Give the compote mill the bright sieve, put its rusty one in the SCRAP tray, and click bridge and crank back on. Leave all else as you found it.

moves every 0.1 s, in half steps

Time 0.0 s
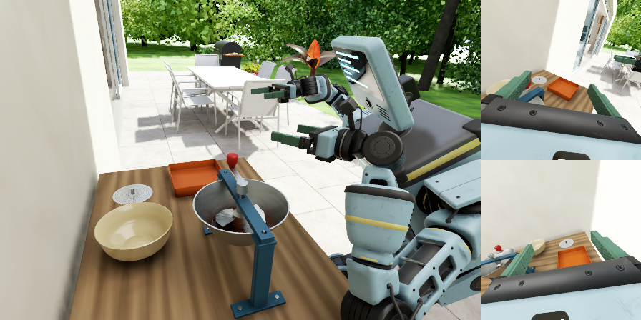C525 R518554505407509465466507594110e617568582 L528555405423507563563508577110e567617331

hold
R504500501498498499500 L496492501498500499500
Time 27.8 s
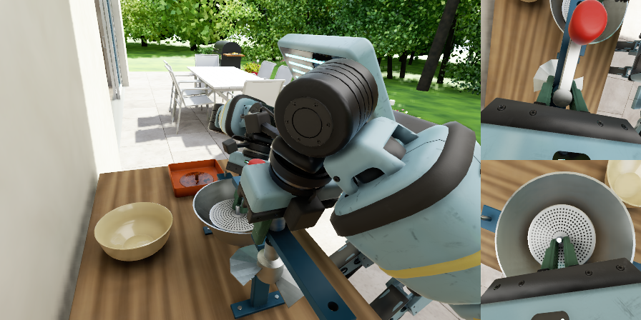C525 R504597382476591467420500560012e490569469 L512568325488594532594500535028e575563285

R504518508
R505528510
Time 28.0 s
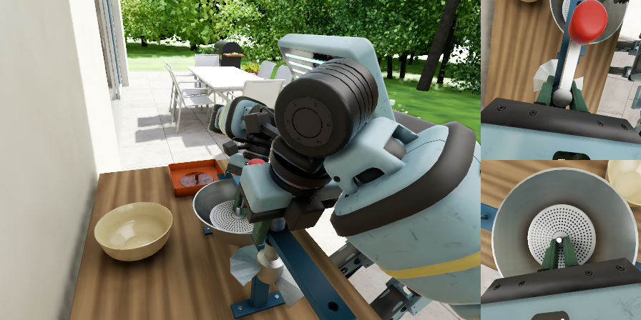C525 R504599383476591467420500560012e489570470 L512568325488594532594500535028e575563285

R505532508
R504526506
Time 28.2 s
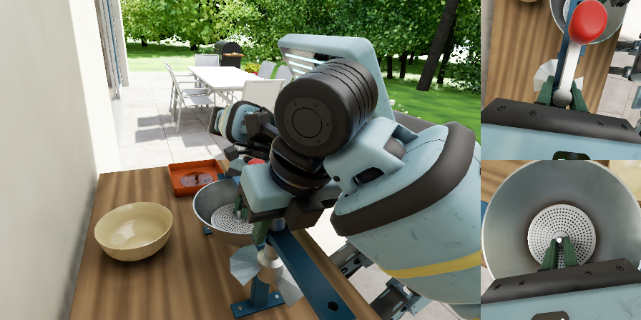C525 R505603384476591467420500560012e489572471 L512568325488594532594500535028e575563285

R501518503
R499512502
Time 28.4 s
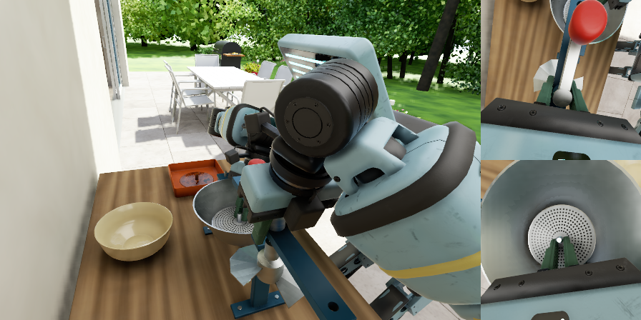C525 R505604384475591467420500560012e489573471 L512568325488594532594500535028e575563285

R499508502503500499500
hold
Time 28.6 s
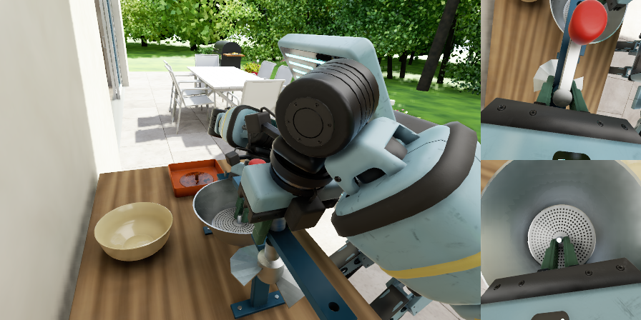C525 R505605384475591467420500560012e489573471 L512568325488594532594500535028e575563285

R499502502501500498500
R500500500500500500500
hold
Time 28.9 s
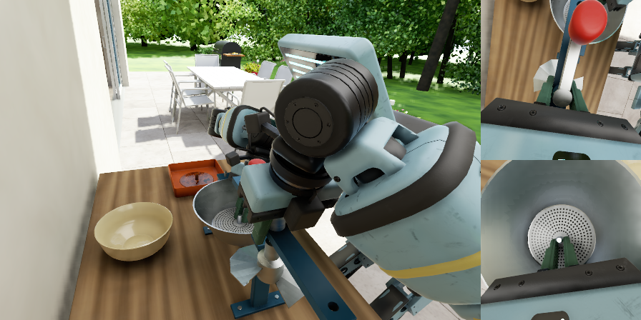C525 R505605384475591467420499560012e489573471 L512568325488594532594500535028e575563285

hold
hold
R499500502500500500524
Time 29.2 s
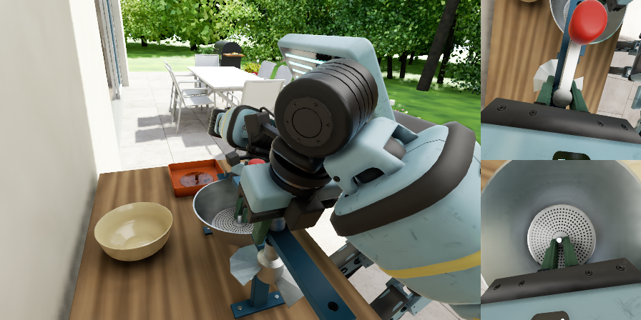C525 R505605384475591467420499560012e489573471 L512568325488594532594500535028e575563285

hold
hold
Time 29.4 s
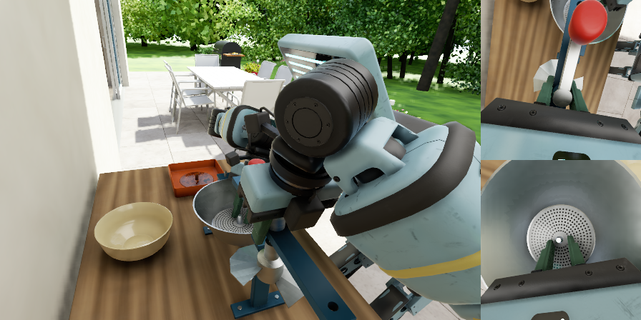C525 R505605384475591467420499560033e489573471 L512568325488594532594500535028e575563285

hold
hold
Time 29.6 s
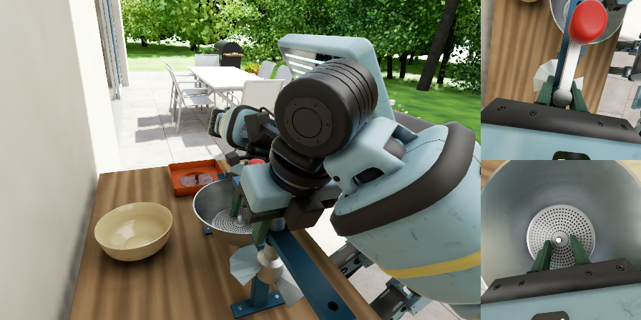C525 R505605384475591467420499560036e489573471 L512568325488594532594500535028e575563285

R503490503501500498500
R505478508501500498506
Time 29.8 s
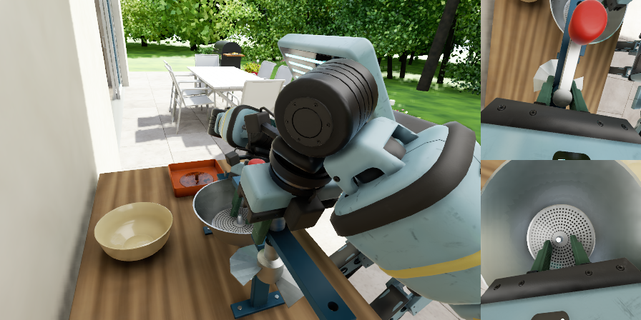C525 R505604384475591468420499560036e489573471 L512568325488594532594500535028e575563285

R513454517 L499496508
R518430526498500499511 L498496523
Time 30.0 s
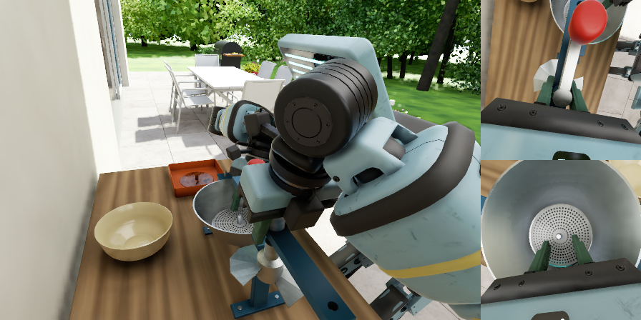C525 R506600386476591468420500560042e489571472 L512568326488594532594500535028e575563285

R521412535 L494496547
R521406542 L489496566
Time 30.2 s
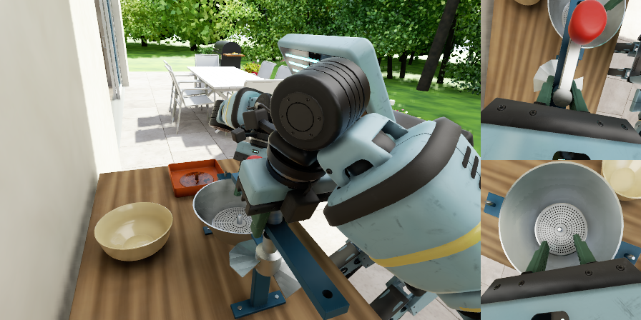C525 R509591389476591467420500560048e490566474 L512568330488594532594500535028e573562287

R503420556500504500500e516458540 L485494584
R481440576500508500500e514474567 L483494594
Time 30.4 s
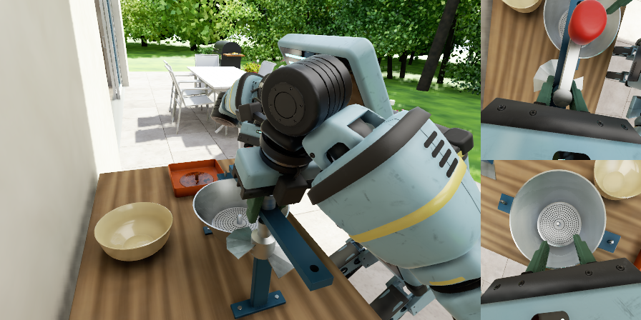C525 R509581395475591467420500561048e492561478 L510567339488594532594500535028e569561290

R461464590501512498500 L484496598
R449480594500512500503 L483496600
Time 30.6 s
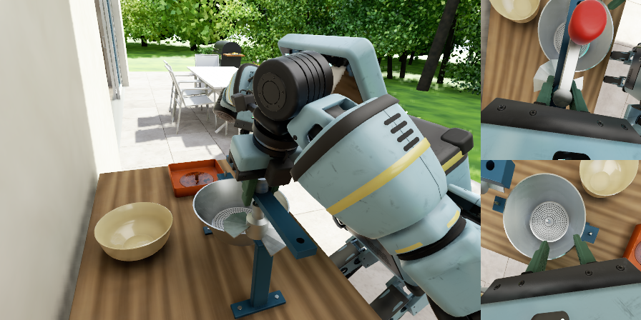C525 R506577405474591468423500564048e493561487 L508567350488594532594500535028e564559294

R443488592502512501500 L482494598
R443490594502514501500e520520586 L482494598e461472554
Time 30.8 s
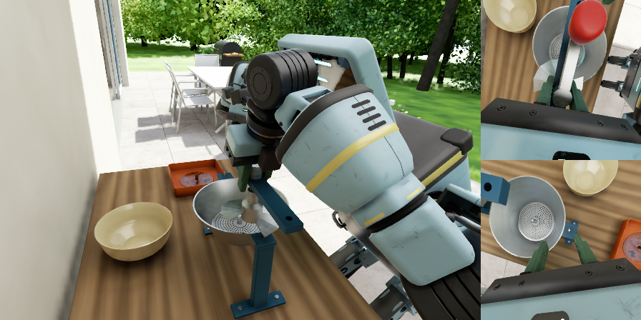C525 R499576415473591470426500567051e494563496 L506567361488594532594500535028e559557300

R445490595500514500500e526518586 L484496598
R445490595500514500500e527522578 L485498595
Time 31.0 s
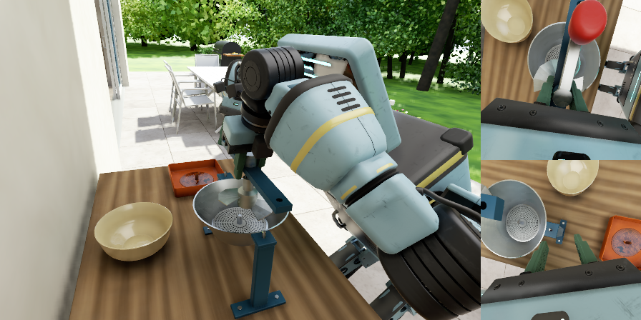C525 R493574425471591471430500571051e497566506 L504567372488594532594500535028e555554306

R447490589500514500500e535512574 L488522574
R452492580502512501500e538504567 L491550548
